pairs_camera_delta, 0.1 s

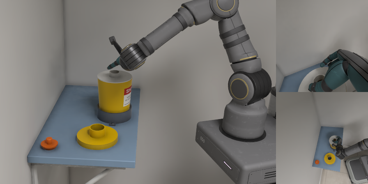R -75 -94 1376, -66 27 70, 65 -26 72, 32, tips 12 8 105, 13 67 106, 5 37 55. Base. Camera 652, 4 -92 -39

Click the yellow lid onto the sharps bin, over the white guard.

position x=+0 y=-2 z=-1 rotation rx=+0.0 ry=+0.0 rz=+0.0 grip=+6 thumb thumb_x=+0 thumb_y=-3 thumb_z=+0 index index_x=+0 index_y=+6 index_z=+0 middle middle_x=+0 middle_y=+0 middle_z=+6 | base forward=+0 left=+0 turn_left=+0.0
